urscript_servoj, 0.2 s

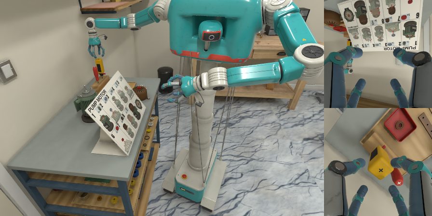R joints -34 63 48 67 66 -93 -73, 75 -804 1085, 0 0 -100, 93 37 0, 60, tips 0 -36 123, 37 0 123, 0 37 124, -36 0 123. L joints 60 37 -76 98 -67 22 84, 415 -54 1132, 1 -91 -42, 71 30 -63, 70, tips 0 42 123, 42 0 123, 0 -41 123, -42 0 123. Torso joints 671. Base. Camera 1059 257 1528, -73 -40 -56, -46 89 -3
servoj([-0.5857, 1.0964, 0.8356, 1.1611, 1.1529, -1.6316, -1.2719]) # right
rq_move(134) # right
set_thumb([0.000, -0.036, 0.123]) # right
set_index([0.037, 0.000, 0.123]) # right
set_middle([0.000, 0.037, 0.124]) # right
set_ring([-0.036, 0.000, 0.123]) # right
servoj([1.0517, 0.6520, -1.3304, 1.7087, -1.1642, 0.3798, 1.4581]) # left
rq_move(114) # left
set_thumb([0.000, 0.042, 0.123]) # left
set_index([0.042, 0.000, 0.123]) # left
set_middle([0.000, -0.041, 0.123]) # left
set_ring([-0.042, 0.000, 0.123]) # left
set_torso([0.671])
set_base([0.000, 0.000, 0.0000])

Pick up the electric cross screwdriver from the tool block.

rq_move(112) # left
set_middle([0.000, -0.042, 0.124]) # left
set_base([0.000, 0.000, 0.0002])
